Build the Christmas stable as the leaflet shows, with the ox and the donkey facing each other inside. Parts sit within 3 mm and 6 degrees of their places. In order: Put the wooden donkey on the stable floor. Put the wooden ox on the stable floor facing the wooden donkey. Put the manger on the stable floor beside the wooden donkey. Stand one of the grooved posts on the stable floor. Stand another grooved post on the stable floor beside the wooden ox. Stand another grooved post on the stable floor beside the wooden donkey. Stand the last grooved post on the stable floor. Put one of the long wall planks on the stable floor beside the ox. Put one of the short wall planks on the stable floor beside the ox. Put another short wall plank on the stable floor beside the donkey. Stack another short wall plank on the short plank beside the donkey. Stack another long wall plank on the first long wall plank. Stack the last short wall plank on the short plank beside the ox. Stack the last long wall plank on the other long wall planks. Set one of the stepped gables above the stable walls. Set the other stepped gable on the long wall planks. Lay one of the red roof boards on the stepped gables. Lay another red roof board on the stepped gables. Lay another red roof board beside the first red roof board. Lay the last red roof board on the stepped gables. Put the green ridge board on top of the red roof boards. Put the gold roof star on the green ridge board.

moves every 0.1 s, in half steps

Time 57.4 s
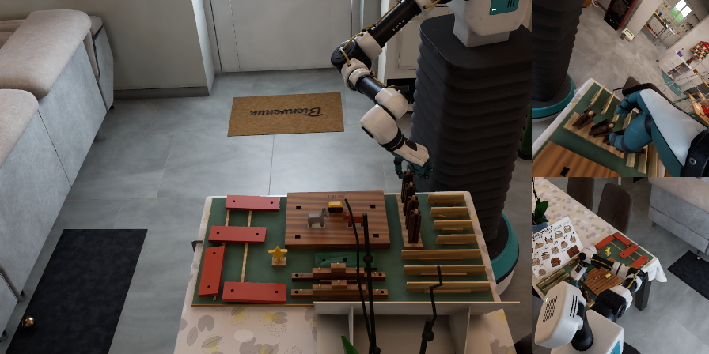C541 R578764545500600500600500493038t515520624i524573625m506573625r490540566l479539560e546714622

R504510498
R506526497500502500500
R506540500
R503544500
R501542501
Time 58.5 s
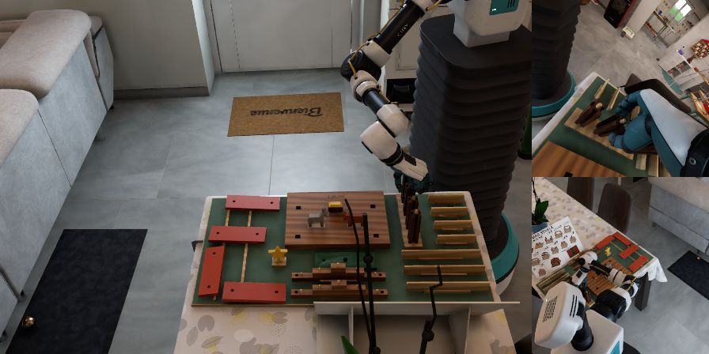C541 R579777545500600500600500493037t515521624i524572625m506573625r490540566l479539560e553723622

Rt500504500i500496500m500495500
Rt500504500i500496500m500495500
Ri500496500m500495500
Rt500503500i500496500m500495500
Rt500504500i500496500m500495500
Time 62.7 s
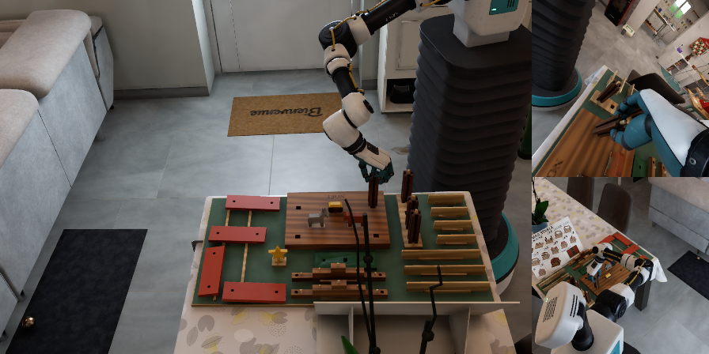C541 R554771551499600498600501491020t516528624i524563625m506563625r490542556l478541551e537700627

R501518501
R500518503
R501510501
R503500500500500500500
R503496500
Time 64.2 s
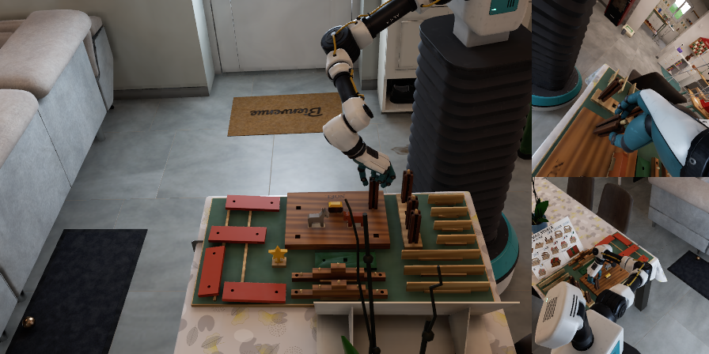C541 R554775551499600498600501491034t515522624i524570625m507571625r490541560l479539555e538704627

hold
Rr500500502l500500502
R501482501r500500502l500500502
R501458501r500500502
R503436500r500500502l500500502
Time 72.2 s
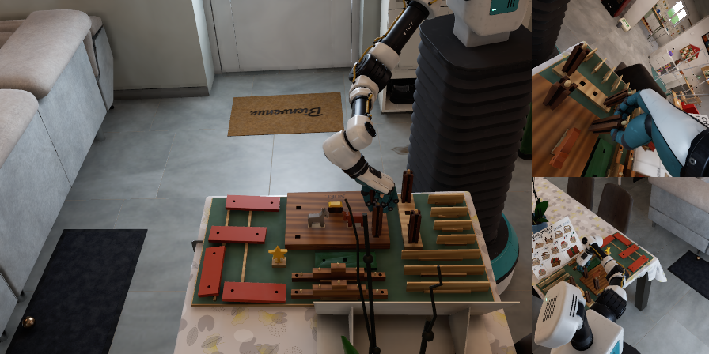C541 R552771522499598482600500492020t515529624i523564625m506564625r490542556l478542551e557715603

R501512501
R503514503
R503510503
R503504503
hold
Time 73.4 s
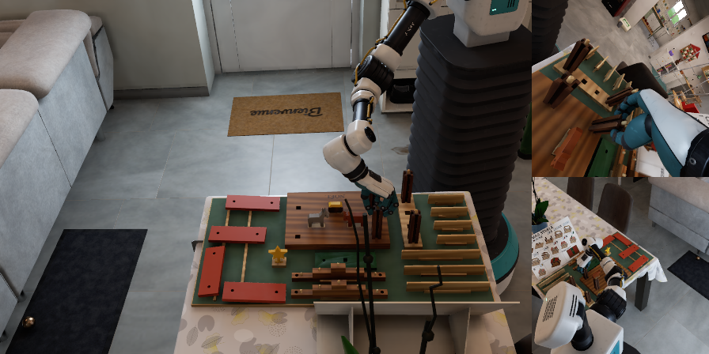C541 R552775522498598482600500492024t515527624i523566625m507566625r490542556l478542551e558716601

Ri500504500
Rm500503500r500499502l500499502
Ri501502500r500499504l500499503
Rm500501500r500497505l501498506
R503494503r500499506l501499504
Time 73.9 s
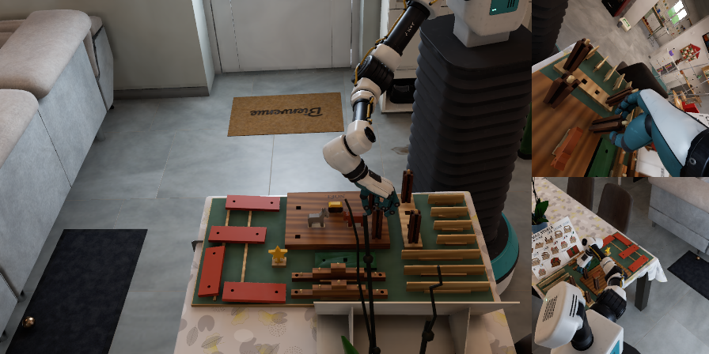C541 R552775522499598482600500492032t515523624i524570625m507570625r490541560l478540554e558716601

R502490504l500500503
R502472504r500501503l500500502
R502450504r500500502
R503430503r500500502
R506422503l501500501
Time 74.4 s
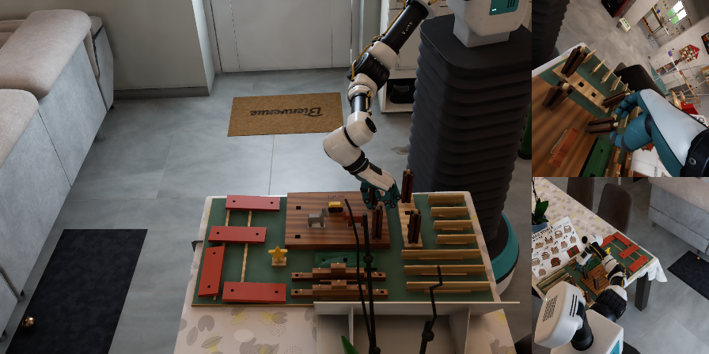C541 R552767522498598482600500493033t515523624i524571625m507571625r490540565l478540558e555714604

R517424499
R532428497t500497500i500502500m500503500
R555444493l500499501
R575464489i500502500
R584490487
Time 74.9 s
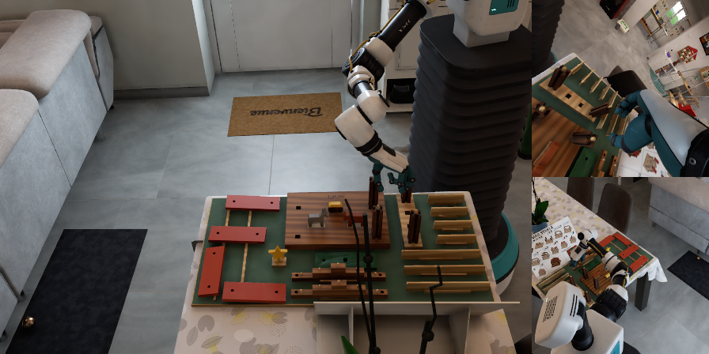C541 R562752520498598482600500492038t515520624i524573625m507573625r490540566l479539559e553712605

R583510486501498499500
R569534490
R549548493
R527550497
R511538499
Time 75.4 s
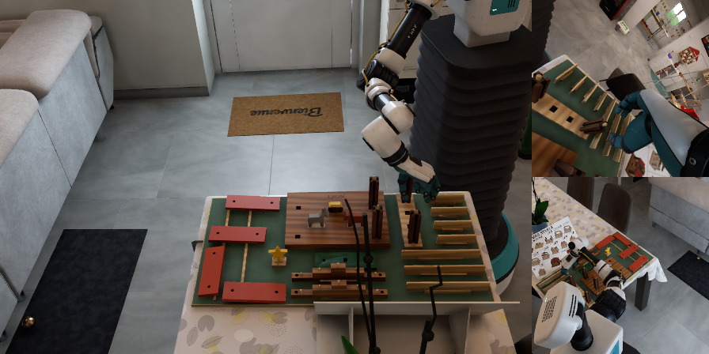C541 R576761518499599483600500493038t515520624i524573625m507574625r490540566l479539559e563721602

R504520501
R503506503
hold
hold
R503514503
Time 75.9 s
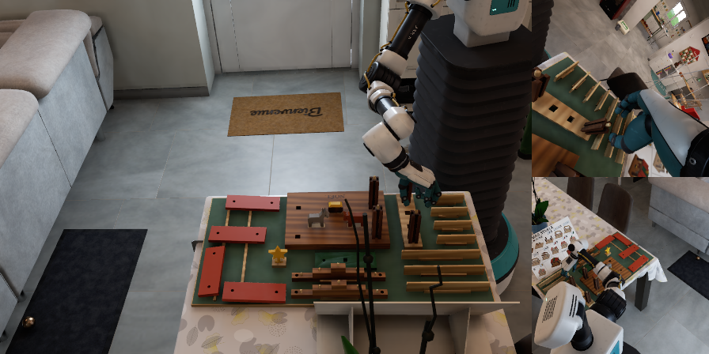C541 R577764518499598482600500493038t515520624i524573625m507574625r490540566l479539559e564722602

R503530503499498501500
R503544503
R501542501
R501542501
R501534501
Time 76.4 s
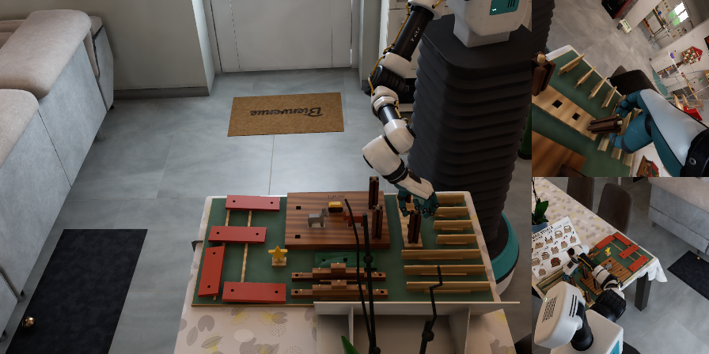C541 R577775518499598482600500494038t515520624i524573625m507574625r490540566l479539559e568725602

R503520503
hold
hold
Rt500505500i500496500m500495500
hold
Ri500496500
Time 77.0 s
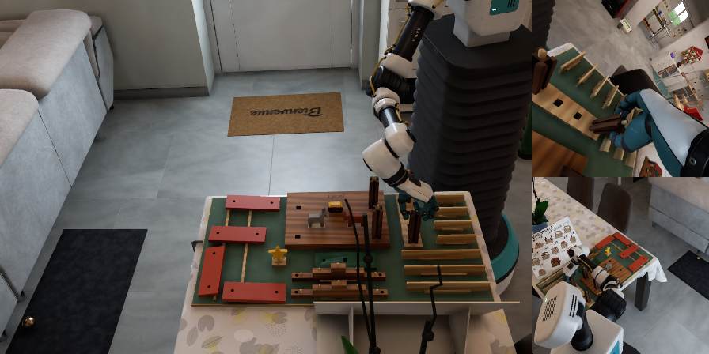C541 R577777518499598482600500494032t515523624i524570625m507570625r490540566l479539559e569726602

Rt500504500i500496500m500495500
Ri500496500m500495500
Rt500503500i500496500m500495500
Rt500503500i500496500m500495500
Rt500499500i500496500m499500500
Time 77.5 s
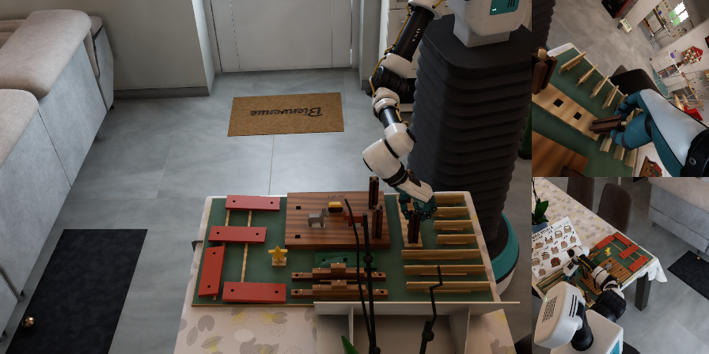C541 R577777518499598482600500494023t515527624i524565625m507564625r490540566l479539559e569726602

Rt501500500i500501500m500499500
R501498501t501507498i499498499m500497498l500500499
Rt501515496i499496498m500493497r500500497l501500498
Rt501518495i499492498m499492497l501500497
Rm499492497
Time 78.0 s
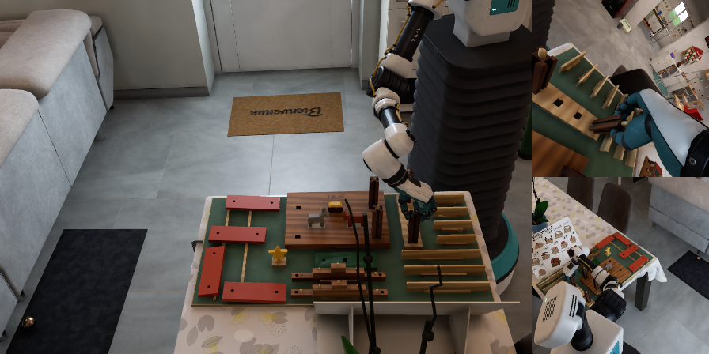C541 R577777517499598482600500494021t515528624i524564625m506564625r490540564l479539558e569726602

Rr500500497l501500497
R501492501t501515496
R501478501r500500497l500500498
R501466501r500500497l500500498
R502462504
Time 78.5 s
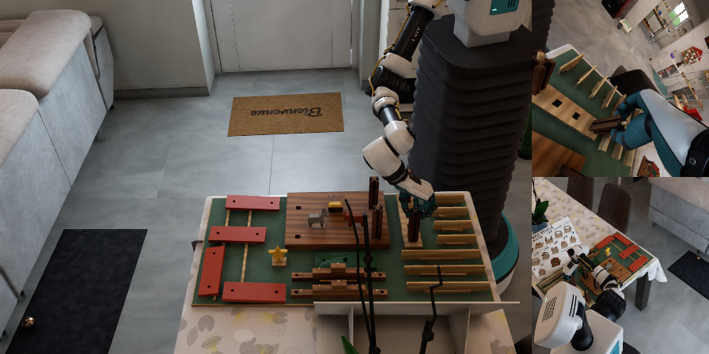C541 R577774517499598482600500494020t515528624i524564625m506564625r491540560l479539554e568725602

R502466504r499501497l500501498
hold
R501490501
hold
Rr500501499l500501499
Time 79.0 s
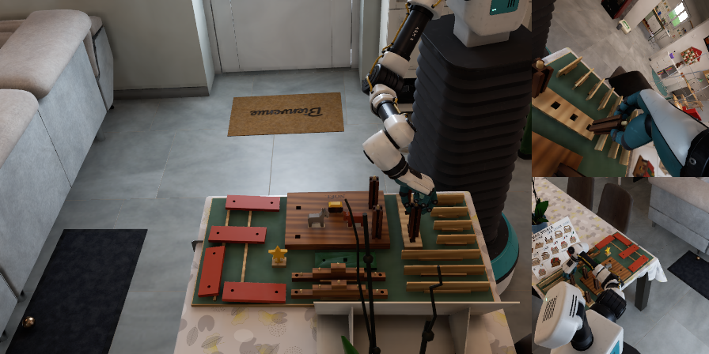C541 R577770517499598482600500494020t515528624i524564625m506564625r490541557l479540552e566724602

hold
R499482501500502500500
R496456499500504500500
R481440491500510500500r500501499l500501500
R464438481500520500500
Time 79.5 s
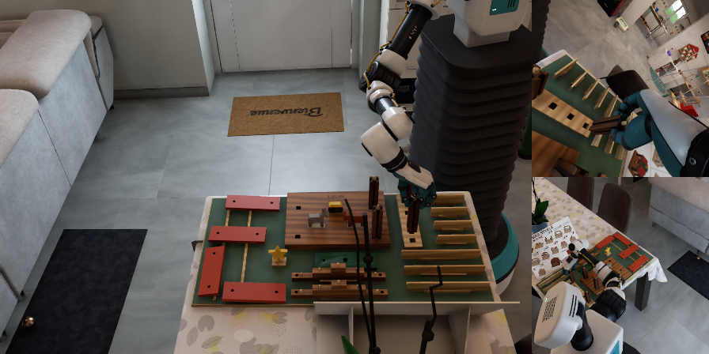C541 R574762516498598482599500489020t515528624i524564625m506564625r490542556l478541551e564722602

R439454472500532500500
R420472466500544500500
R408486465500552500500
R401492469500556500500
R400496479500556500500
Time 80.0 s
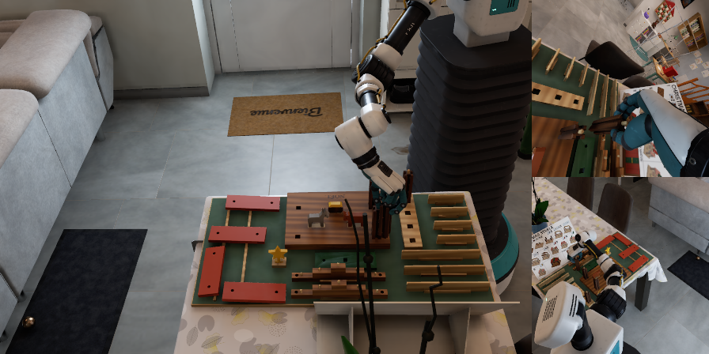C541 R552758507492599485587500450020t515528624i524564625m506564625r490543556l478542551e558714600

R397496488499558501500
R399496498499558501500
R400496506500558503500
R399496516501558501500
R402496525500556500500
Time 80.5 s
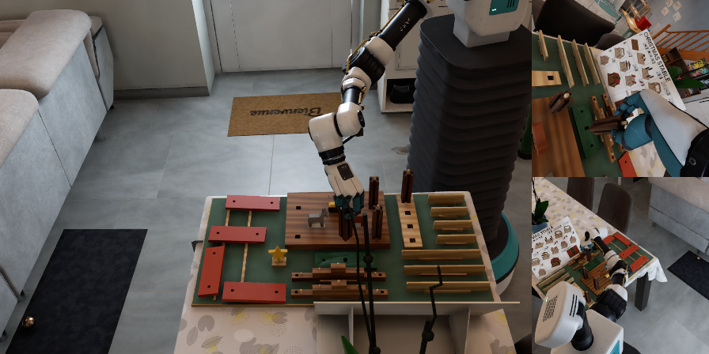C541 R526757508486599492552501415020t515528624i524564625m506564625r490543556l478542551e552710603

R404496534499556501500
R406496544499556501500
R409498553500556500500
R414504557500552500500
R428520553501544501500
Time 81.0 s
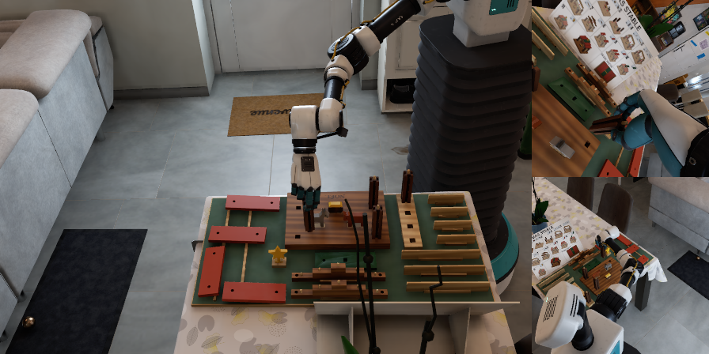C541 R502759520484599499508501400020t515528624i524564625m506564625r490543556l478542551e543705615

R446538545501534501500t500515496r500501500
R467550530500524500500
R485548516
R498534509
R503516503500502503500
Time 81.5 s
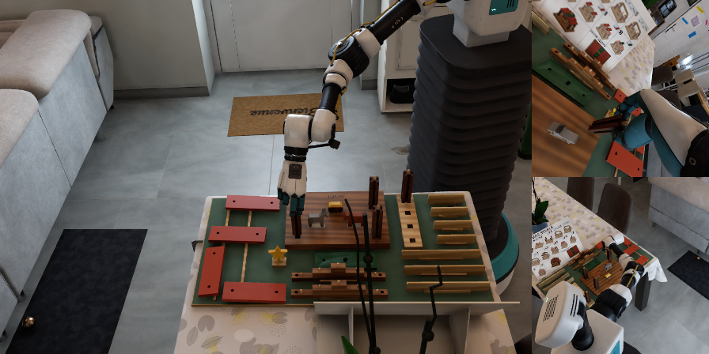C541 R495770525485599502494501400020t514528624i524564625m506564625r490543556l478542551e543708617

R503502503
hold
hold
hold
R506496503500498500500
R507498501
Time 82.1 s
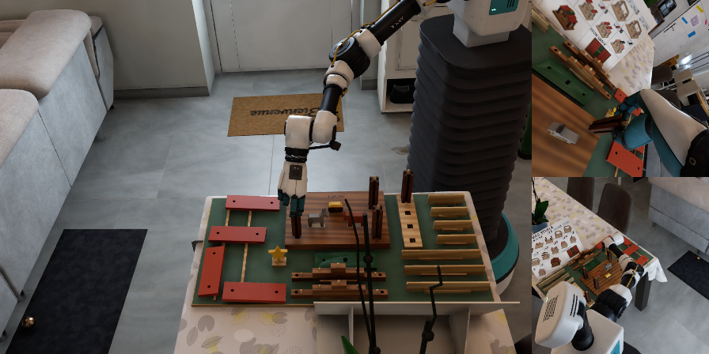C541 R495770525484599502493501400020t514528624i524564625m506564625r490543556l478542551e544709617

R507502501
R504504501
R503508503
R503512503
R504514504
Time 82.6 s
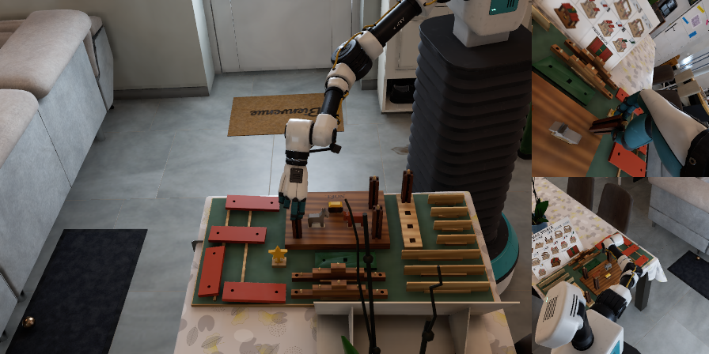C541 R496773525484599502493501400020t514528624i524564625m506564625r490543556l478542551e545710616

R504510501
R503504503500500500500
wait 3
Rt501511497i499494498m500494498
Rt500504499i500498499m500498499
R503496503t500499500i500501500m500501500
Rt500497500i500504500m500503500
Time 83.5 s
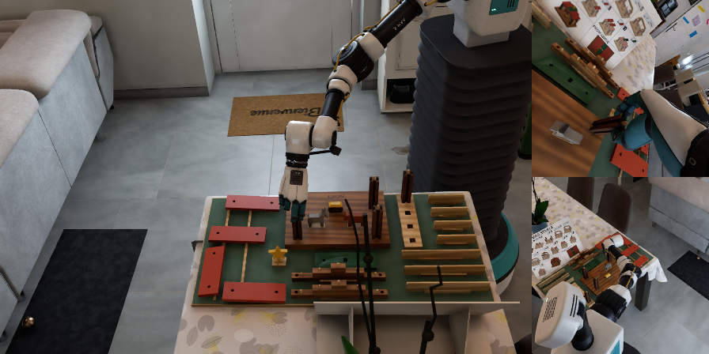C541 R496775525484599502494501400022t514528624i524564625m506564625r490543556l478542551e546711615

Rt500495500i500505500m500505500
hold
Rt500498500i500503500m500504500r500499502l500499501
Rt501500500r500498505l501498505
Ri500502500r500499504l500499503
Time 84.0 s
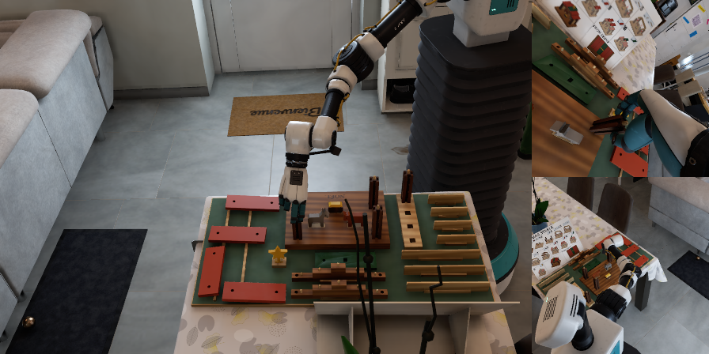C541 R496775525484599502494501400032t514523624i524570625m506570625r490542558l478541553e546711615

Rr500497504l501498504
R503490503r500498504l501498503
R503470503
R503446503l500500502
R506434503r500500502
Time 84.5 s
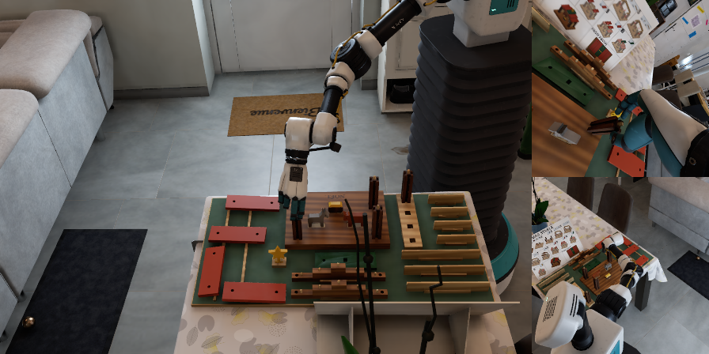C541 R496770525484599502494501400033t515523624i524571625m506571625r490540564l479538558e544708617

R510436504l500500501
R524448506503496500500l500500501
R546464509504494501500r500501501
R574486513507492504500
R599502519509490505500
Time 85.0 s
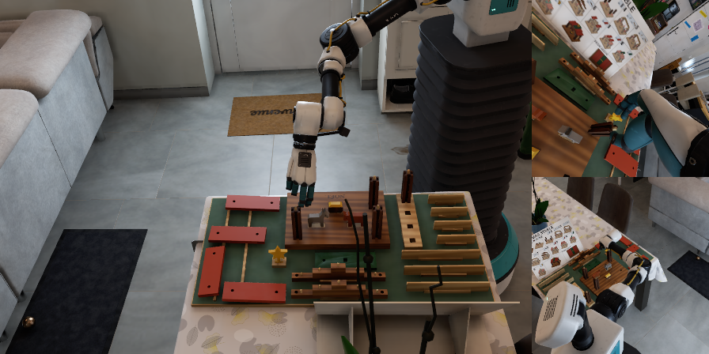C541 R502760526483598503496503400033t515523624i524571625m506571625r490540566l478539559e537699625

R619512527509488505500
R623516531507490507500
R626512536506492508500
R625508538503494508500
R624500542502494507500
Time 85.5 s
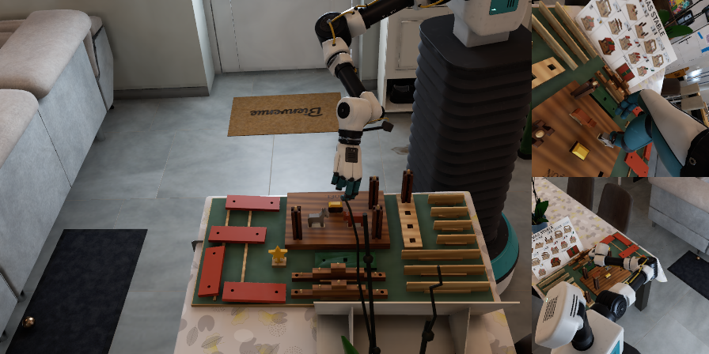C541 R534764534475596508505509401033t515523624i524571625m506571625r490540566l478539559e534695632

R623494546500496506500
R617484550499500507500
R616478551496504507500t500497500i500502500m500503500
R606472553493506507500
R593470552495506506500
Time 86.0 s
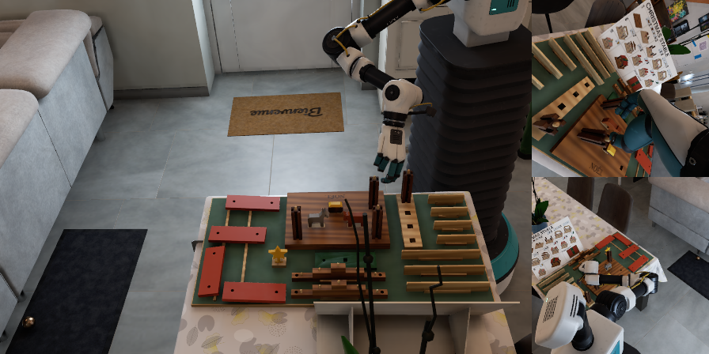C541 R562760546469595505503506400036t515522624i524572625m506573625r490540566l478539559e542714641

R582472550495508506500
R572478546493510505500
R557498541494510503500
R543520533497508503500
R527534521499506501500
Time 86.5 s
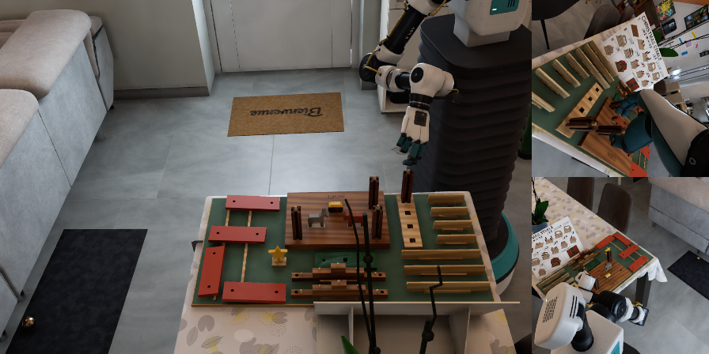C541 R578757558466594502495500400038t515521624i524573625m506574625r490540566l478539559e573742651

R515540511
R506532503
R503518500
hold
hold
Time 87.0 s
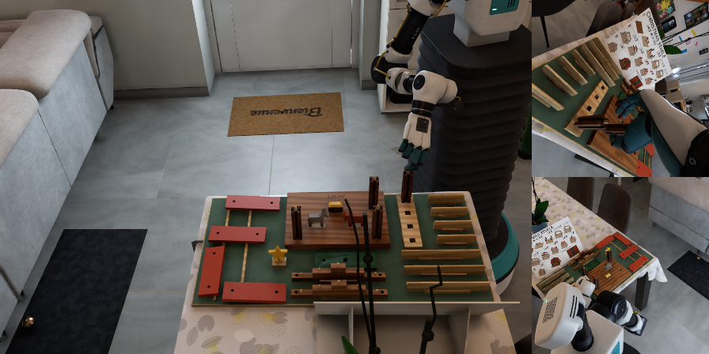C541 R580764559466594502494500400038t515521624i524573625m506574625r490540566l478539559e581745655

hold
hold
hold
R504500496
hold
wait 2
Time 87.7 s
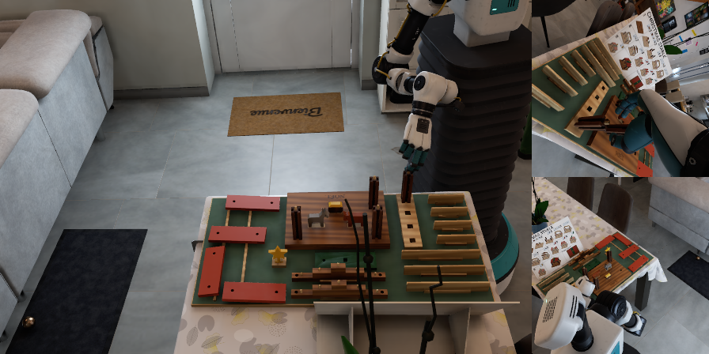C541 R580764559466594502494500400038t515521624i524573625m506574625r490540566l478539559e582745655

R503512497499502501500
R503528494499504501500
R504542496
R503544497
R503544500
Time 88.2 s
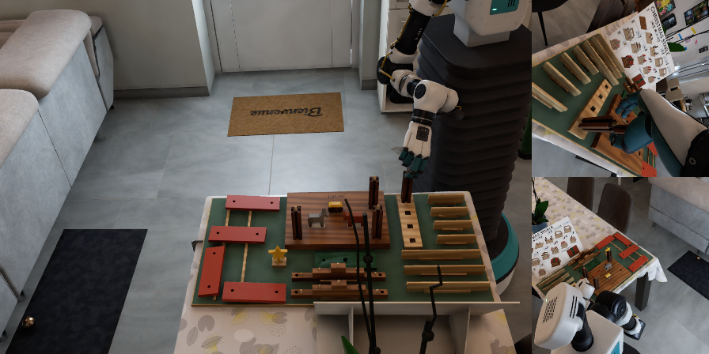C541 R580772558466594502492500400038t515521624i524573625m506574625r490540566l478539559e586746657

R501538501
R501522501
R503508500
hold
Rt500504500i500496500m500495500
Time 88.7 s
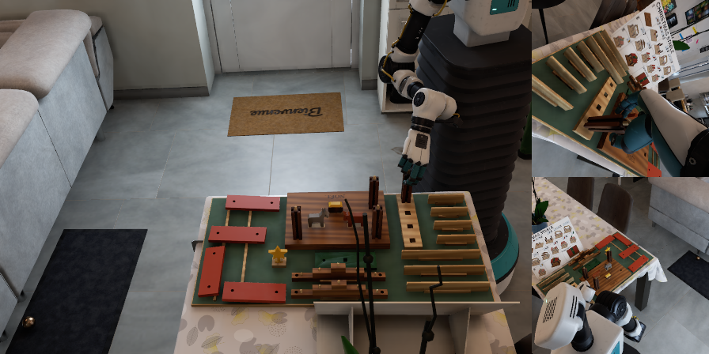C541 R580777558466594502492500400038t515521624i524573625m506574625r490540566l478539559e588746659

hold
Rt500504500
Rt500503500i500496500m500495500
Rt500503500m500495500
Ri500496500
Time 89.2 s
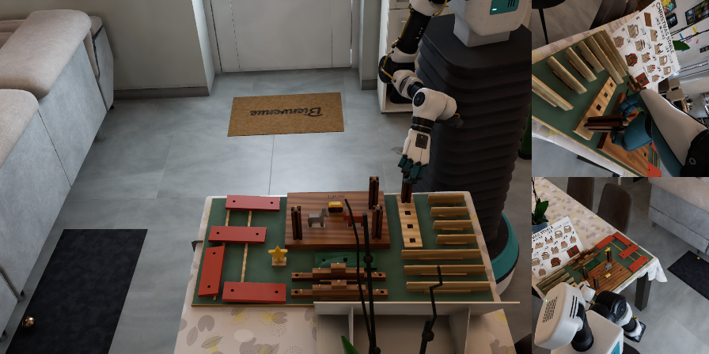C541 R580777558466594502492499400026t515526624i524567625m506566625r490540566l478539559e587746659

Rt500503500i500496500m500495500
Rt500499500m501500500
Ri500496500m500501500
Rt500501500i500501500m500499499
Rt501509499i499499500m499495499r500500499
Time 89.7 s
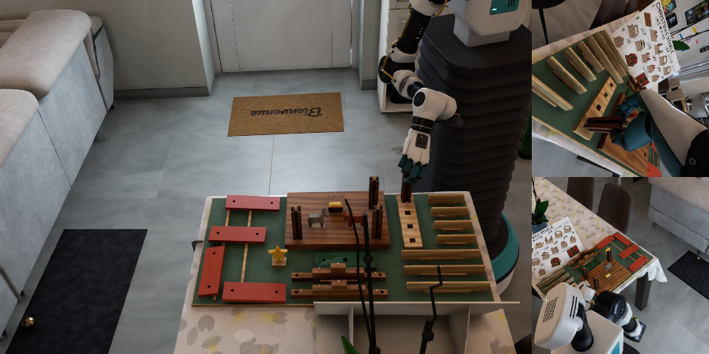C541 R580777558466594502492499400025t515525624i524563625m506565625r490540566l478539559e587746659

Rt502516497i499496499m500492498r500500497l501501498
Rt502518495i499492498m500491497l501501497
R501496499t501515495r500500497
R501492499t501516495i499490497m499489496r500500497l501500498
R503480500l500500498
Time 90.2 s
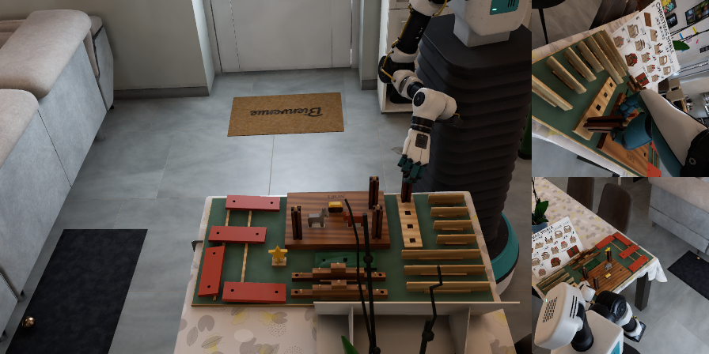C541 R580777558466594502492499400020t515528624i524563625m507563625r490540562l479539556e587746658

R503468500i499491497r500500497l500500498
R503464500t500514497i499493498m500492497r500500497l500500498
R503468500t500512497i499495498m500493497l500501498
R503480500r500501497l500501498
Ri499495499l500501498
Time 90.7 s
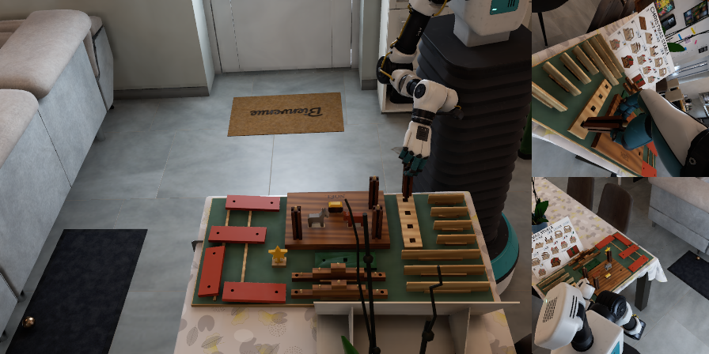C541 R580770558466594502492499400021t515527624i524562625m507563625r491541558l479540553e585746657

hold
Rr499501499l500501499
hold
R501482499
R497456500503504500500r500502499
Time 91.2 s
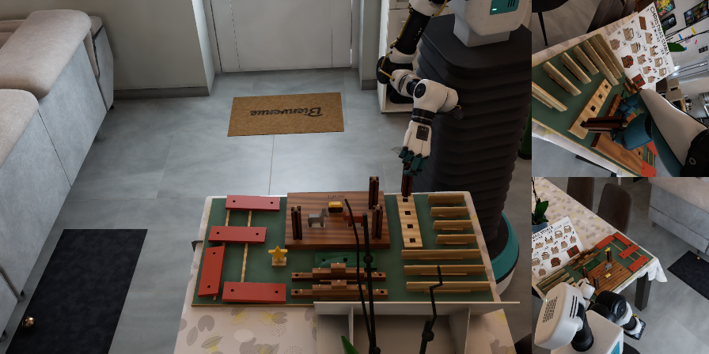C541 R580770559466594502492500400021t515527624i524563625m507563625r490542556l478541551e585746656

R487442502503508500500
R473446506506516500500
R452466508508526500500
R428488508511536499500t501513496
R408508506513544498500t500513497
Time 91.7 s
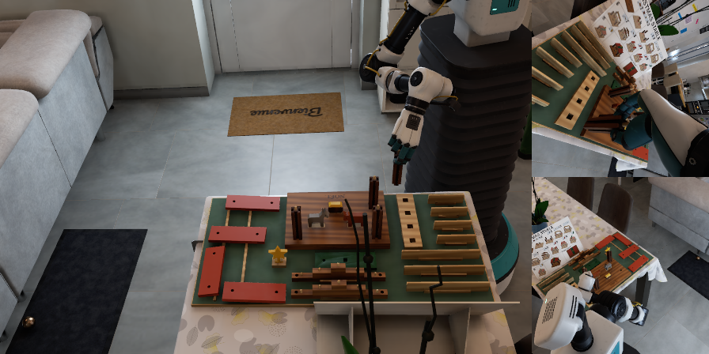C541 R572760560467594511478504402021t515527624i524563625m507563625r490543556l478542551e567738649

R393516502511552499500
R382514496509558502500t501514497i499494498m499492497
R382508490504560504500t501516496m499491497
R386498489502558504500t501518495i499493497m499490496
R388488487500558506500
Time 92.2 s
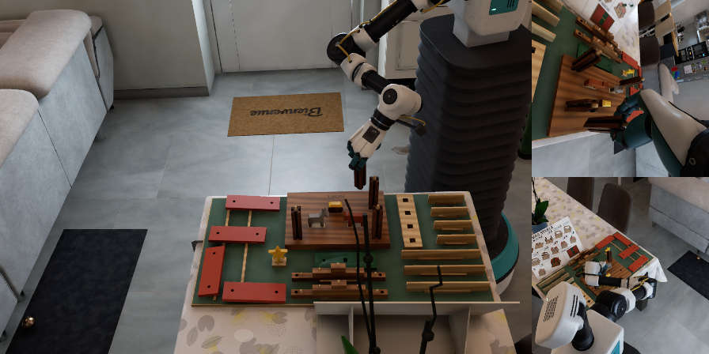C541 R541763560479592533433510426020t515527624i524562625m506563626r490543556l478542551e543715640

R388480487497558506500i499493498
R393476487497556506500
R393476487496556507500
R400478488495558506500
R407486489493556507500
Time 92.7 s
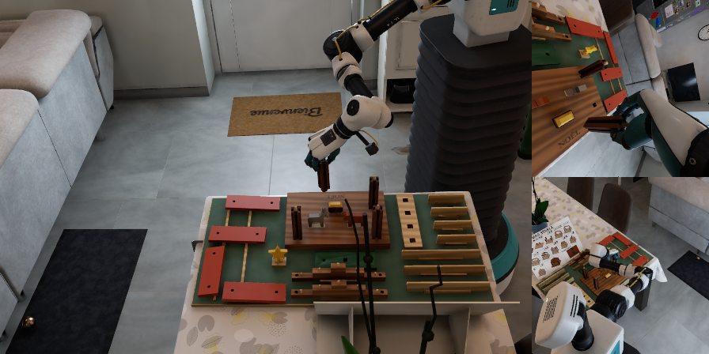C541 R514759557493592538405506468020t515527624i524562625m506562625r490543556l478542551e541710629

R415498490493556507500
R429520492495548506500
R449540494496538504500
R470552497499524504500
R487552499499512504500
